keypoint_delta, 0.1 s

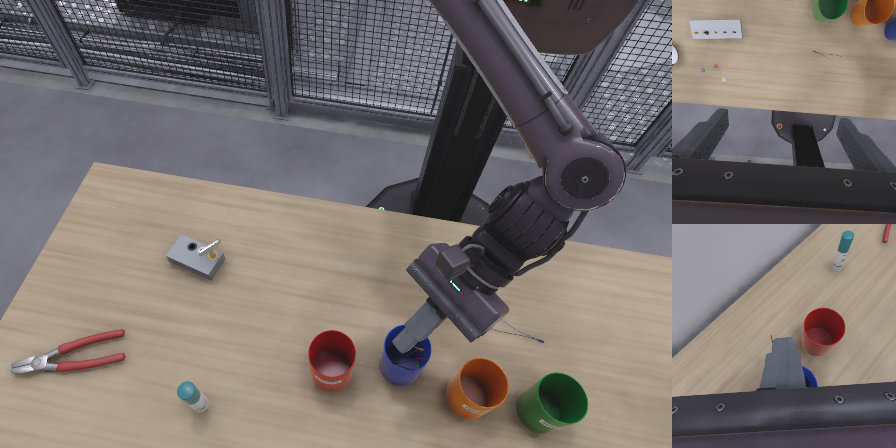R 99 581 191, -55 73 -40, -59 0 81, 0. L 461 374 286, 0 100 0, -98 0 18, 110. Camera 782, 2 85 53, 100 -2 0

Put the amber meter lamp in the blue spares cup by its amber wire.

R499501500503500496497500503 L500500500500500500500500500
